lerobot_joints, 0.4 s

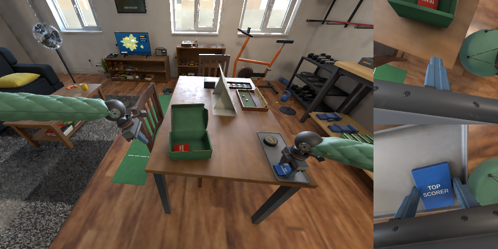R joints 60 86 -84 125 -106 73 -46, 519 -495 18, 0 0 -100, -100 5 0, 61. L joints 109 60 -124 126 100 -48 -30, 610 204 136, 2 -42 -91, -100 -6 0, 0. Torso joints 623. Base. Head 0 40. Camera 144 -2 642, 76 0 -65, 0 -100 0
{"right_j1.pos": 60.5, "right_j2.pos": 86.1, "right_j3.pos": -83.7, "right_j4.pos": 125.3, "right_j5.pos": -105.8, "right_j6.pos": 72.5, "right_j7.pos": -45.8, "right_grip.pos": 56, "left_j1.pos": 108.7, "left_j2.pos": 60.4, "left_j3.pos": -124.2, "left_j4.pos": 126.1, "left_j5.pos": 99.9, "left_j6.pos": -47.5, "left_j7.pos": -30.1, "left_grip.pos": 0, "t1.pos": 623.5, "forward.pos": 0.0, "left.pos": 0.0, "turn_left.pos": 0.0, "pan.pos": -0.1, "tilt.pos": 40.1}

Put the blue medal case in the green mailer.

{"right_j1.pos": 60.5, "right_j2.pos": 86.0, "right_j3.pos": -83.7, "right_j4.pos": 125.2, "right_j5.pos": -105.5, "right_j6.pos": 72.6, "right_j7.pos": -46.0, "right_grip.pos": 48, "left_j1.pos": 108.7, "left_j2.pos": 60.4, "left_j3.pos": -124.2, "left_j4.pos": 126.1, "left_j5.pos": 99.9, "left_j6.pos": -47.5, "left_j7.pos": -30.1, "left_grip.pos": 0, "t1.pos": 623.5, "forward.pos": 0.0, "left.pos": 0.0, "turn_left.pos": 0.0, "pan.pos": -0.1, "tilt.pos": 40.1}
